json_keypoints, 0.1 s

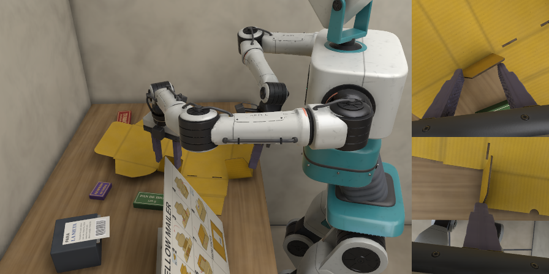R 285 14 70, 19 0 -98, 16 -99 3, 0. L 551 72 70, 5 -10 -99, -98 19 -7, 60. Base. Camera 110 992 804, 27 -80 -54, -95 -30 -3
{"right": {"points": [262.3, 13.6, 187.3, 283.7, 23.8, 69.3, 286.9, 4.0, 69.9]}, "left": {"points": [545.0, 83.5, 189.7, 511.3, 79.5, 67.8, 590.1, 64.1, 73.1]}, "base": [0.0, 0.0, 0.000]}

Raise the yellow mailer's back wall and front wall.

{"right": {"points": [276.3, 15.1, 198.7, 304.1, 26.4, 82.1, 307.4, 6.7, 82.7]}, "left": {"points": [531.0, 80.5, 203.8, 491.8, 75.7, 83.7, 570.1, 61.1, 85.2]}, "base": [-0.1, 0.0, 0.000]}
